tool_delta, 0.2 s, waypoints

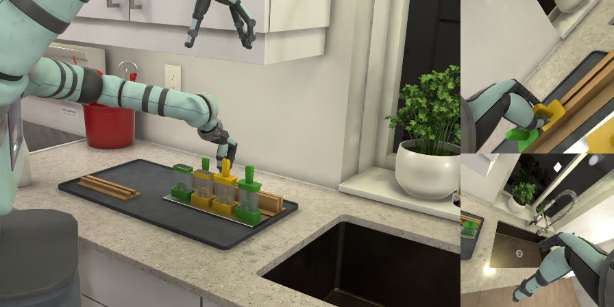R -17 100 963, 0 100 0, 97 0 26, 81, tips 13 -10 103, 18 89 104, 3 90 105. L 1 480 1418, 0 100 0, -60 0 -80, 6, tips 12 -22 104, 14 -45 106, 5 -36 62. Base. Camera 563, 1 29 96, 100 -2 0

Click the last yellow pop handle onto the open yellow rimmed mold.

R500500500500500500500 L500501494500500500494t501490498i501506497m500500498 B500500500
